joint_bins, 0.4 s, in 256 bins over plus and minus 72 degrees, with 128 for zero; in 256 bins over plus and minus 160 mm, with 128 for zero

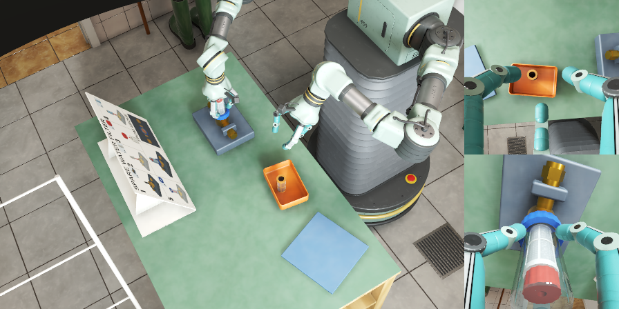R joints 98 17 -109 65 -104 92 -146, 615 -120 124, 1 0 -100, 96 -28 1, 41, tips 0 -29 146, 24 14 145, -24 14 145. L joints 97 44 -83 121 -145 106 -21, 539 174 253, 54 -5 -84, 35 -90 28, 55, tips 0 36 146, 31 -18 147, -31 -18 146. Torso joints 347. Camera 1020 939 1603, -20 -50 -84, -87 49 -9

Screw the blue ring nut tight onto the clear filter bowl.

127 128 131 128 124 131 195 95 128 128 128 130 129 129 126 130 129 128 128 128 128 128 128 128 100 128 128 128 128 128 128 128 128 128 128
